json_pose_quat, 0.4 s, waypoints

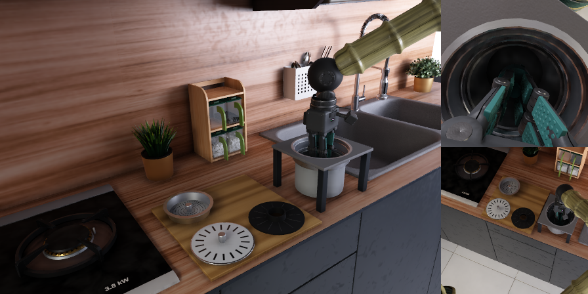R 754 -354 94, 0 0 -100, 4 100 0, 13. Camera 370 449 507, 63 -67 -39, -74 -67 -6
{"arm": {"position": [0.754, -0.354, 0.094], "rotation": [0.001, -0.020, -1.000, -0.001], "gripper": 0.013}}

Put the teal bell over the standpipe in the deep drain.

{"arm": {"position": [0.754, -0.354, 0.071], "rotation": [0.000, -0.027, -1.000, 0.002], "gripper": 0.002}}
